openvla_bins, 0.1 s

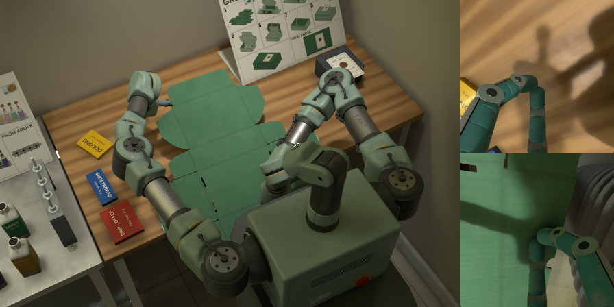R 130 160 1715, 3 50 86, 6 86 -50, 73, tips 0 -117 122, 8 4 147, -6 3 147. L -275 -115 1836, -17 29 94, 92 -30 26, 73, tips 0 117 122, 7 -4 147, -7 -4 147. Base. Camera 2262, -4 -60 -80

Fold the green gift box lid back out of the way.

128 128 128 127 128 128 127 128 128 128 128 128 128 128 128 128 130 124 115 124 133 127 130 128 128 128 128 128 128 128 128 128 128 128 128
